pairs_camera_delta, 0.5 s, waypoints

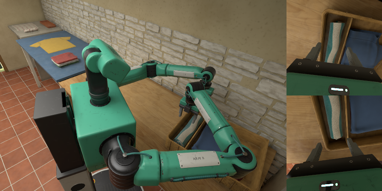R 254 130 984, -4 78 62, 79 40 -46, 74. L 368 41 1100, -3 79 62, 79 39 -47, 74. Base. Camera 915, 4 -78 -62

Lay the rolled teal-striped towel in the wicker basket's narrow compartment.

R: position x=-21 y=-1 z=-10 grip=+3 | L: position x=-40 y=-11 z=+2 rotation rx=+0.4 ry=+0.1 rz=-0.1 grip=+2 | base forward=+0 left=+0 turn_left=+0.0
